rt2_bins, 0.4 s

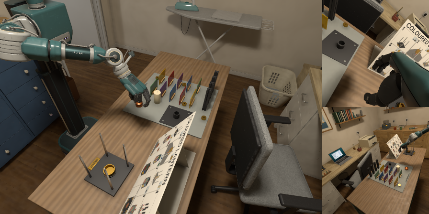R 684 -88 186, -2 0 -100, 100 -1 -2, 59, tips 15 10 124, 24 84 126, 6 84 126, -10 40 66, -21 39 59. Base. Camera 1062 -607 769, -33 64 -70, 88 47 2

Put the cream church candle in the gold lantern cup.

0 122 211 105 128 126 130 96 128 128 128 128 128 128 128 128 128 128 128 128 128 128 128 128 128 128
